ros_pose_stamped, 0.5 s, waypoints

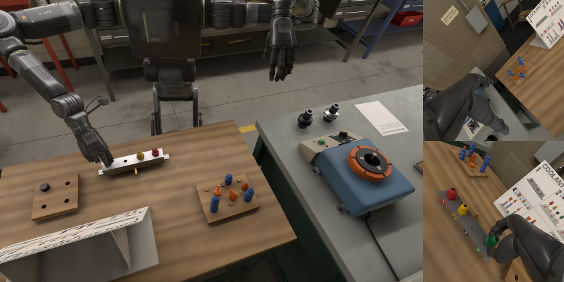R 470 -215 919, -1 0 -100, 80 60 0, 20, tips 15 30 124, 23 64 125, 6 65 125, -10 43 56, -22 42 51. L 335 351 1223, 0 0 -100, -100 0 0, 96, tips 15 12 123, 21 -106 124, 4 -106 125, -13 -107 122, -28 -104 102. Base. Camera 967 97 1640, -62 9 -78, 7 100 6
right_pose: {position: {x: 0.4698, y: -0.2150, z: 0.9194}, orientation: {x: -0.445, y: -0.895, z: 0.001, w: 0.002}}
right_gripper: {position: 0.0197}
right_thumb: {thumb_x: 0.0153, thumb_y: 0.0301, thumb_z: 0.1236}
right_index: {index_x: 0.0233, index_y: 0.0643, index_z: 0.1252}
right_middle: {middle_x: 0.0062, middle_y: 0.0652, middle_z: 0.1251}
right_ring: {ring_x: -0.0105, ring_y: 0.0425, ring_z: 0.0558}
right_little: {little_x: -0.0220, little_y: 0.0416, little_z: 0.0510}
left_pose: {position: {x: 0.3347, y: 0.3507, z: 1.2232}, orientation: {x: 0.707, y: -0.707, z: -0.001, w: 0.001}}
left_gripper: {position: 0.0960}
left_thumb: {thumb_x: 0.0150, thumb_y: 0.0120, thumb_z: 0.1231}
left_index: {index_x: 0.0211, index_y: -0.1056, index_z: 0.1242}
left_middle: {middle_x: 0.0040, middle_y: -0.1062, middle_z: 0.1253}
left_ring: {ring_x: -0.0125, ring_y: -0.1069, ring_z: 0.1215}
left_little: {little_x: -0.0281, little_y: -0.1044, little_z: 0.1022}
base: {forward: 0.0000, left: 0.0000, turn_left: 0.000}

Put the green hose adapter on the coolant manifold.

right_pose: {position: {x: 0.4692, y: -0.2138, z: 0.9140}, orientation: {x: -0.443, y: -0.896, z: 0.000, w: 0.004}}
right_gripper: {position: 0.0044}
right_thumb: {thumb_x: 0.0173, thumb_y: 0.0511, thumb_z: 0.1166}
right_index: {index_x: 0.0218, index_y: 0.0542, index_z: 0.1221}
right_middle: {middle_x: 0.0059, middle_y: 0.0551, middle_z: 0.1211}
right_ring: {ring_x: -0.0107, ring_y: 0.0426, ring_z: 0.0555}
right_little: {little_x: -0.0216, little_y: 0.0414, little_z: 0.0515}
